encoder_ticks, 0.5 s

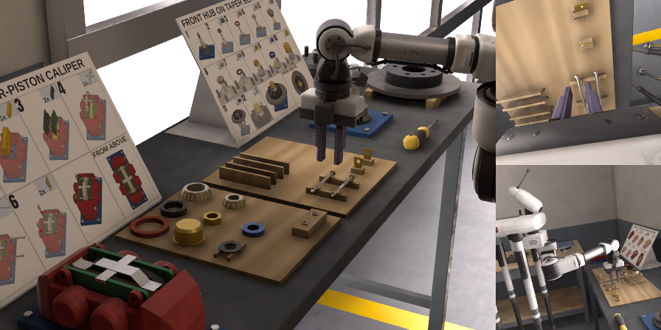R joints 83 95 -82 113 -82 95 -65, 643 -197 945, 0 0 -100, -99 -11 0, 24. Torso joints 611. Base. Camera -45 1046 1536, 53 -75 -40, -82 -58 0
2993,3134,1115,3335,1120,3130,1304,24,611,0,0,2048

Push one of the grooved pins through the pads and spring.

3006,3125,1103,3321,1106,3124,1280,24,611,0,0,2048
